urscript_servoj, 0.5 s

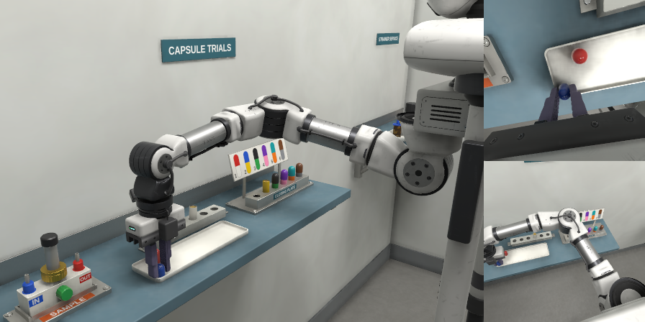R joints -8 103 -96 87 -76 84 -87, 590 445 25, -1 0 -100, 1 -100 0, 21. Torso joints 619. Base. Camera -37 940 484, 61 -74 -29, -77 -64 0
servoj([-0.1421, 1.7980, -1.6839, 1.5255, -1.3313, 1.4686, -1.5123])
rq_move(207)
set_torso([0.619])
set_base([0.000, 0.000, 0.0000])

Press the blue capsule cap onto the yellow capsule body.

servoj([-0.0795, 1.8516, -1.6313, 1.5771, -1.2905, 1.5090, -1.5152])
rq_move(217)
